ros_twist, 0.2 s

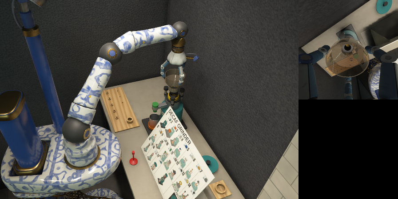R 510 324 1151, 1 -2 -100, -69 -73 1, 98, tips 0 -59 147, 48 27 147, -50 29 147. Base. Camera 294 -733 1957, 6 74 -67, 100 -6 2

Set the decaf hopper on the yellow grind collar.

twist: {linear: {x: 0.000, y: -0.005, z: -0.025}, angular: {x: 0.00, y: 0.00, z: 0.00}}
gripper: {position: 0.083}
thumb: {thumb_x: 0.000, thumb_y: -0.010, thumb_z: 0.000}
index: {index_x: 0.013, index_y: 0.010, index_z: 0.001}
middle: {middle_x: -0.005, middle_y: 0.005, middle_z: 0.000}
cmd_vel: {linear: {x: 0.000, y: 0.000}, angular: {z: 0.00}}
